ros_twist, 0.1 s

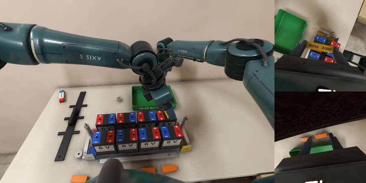R 665 -232 68, 24 -1 -97, -11 -99 -1, 57. L 375 -162 165, 3 -44 -90, -100 -7 0, 87. Base. Head -10 42. Camera 112 -15 485, 73 -13 -67, -17 -98 0

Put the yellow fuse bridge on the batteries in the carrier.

right_twist: {linear: {x: 0.000, y: 0.000, z: 0.000}, angular: {x: 0.00, y: 0.00, z: 0.00}}
right_gripper: {position: 0.057}
left_twist: {linear: {x: -0.077, y: -0.068, z: -0.043}, angular: {x: -0.03, y: 0.01, z: -0.38}}
left_gripper: {position: 0.077}
cmd_vel: {linear: {x: 0.000, y: 0.000}, angular: {z: 0.00}}
head: {pan: 0.00, tilt: 0.00}
